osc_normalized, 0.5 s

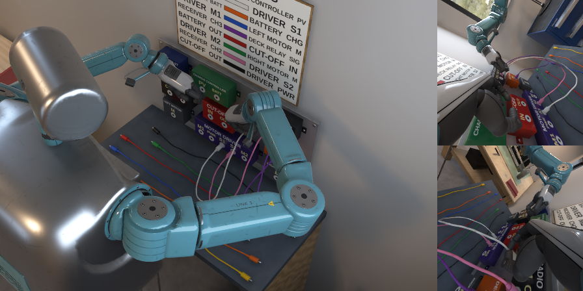R 513 -105 265, 32 -9 -94, 4 100 -8, 0, tips 18 37 106, 19 53 108, 7 44 65. L 518 90 264, 34 -23 -91, -5 96 -26, 10, tips 18 -29 107, 17 -65 108, 6 -43 74. Base. Camera -295 -671 1308, 52 42 -74, 64 -77 0

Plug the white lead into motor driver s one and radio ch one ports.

[0.032, -0.002, 0.008, -0.001, 0.049, -0.035, 1.00, 0.000, 0.000, 0.000, 0.000, 0.000, 0.000, 0.000, 0.000, 0.000, 0.000, 0.000, 0.000, 0.000, 0.000, 0.000, 0.78, 0.000, 0.000, 0.000, 0.000, 0.000, 0.000, 0.000, 0.000, 0.000, 0.000, 0.000, 0.000]
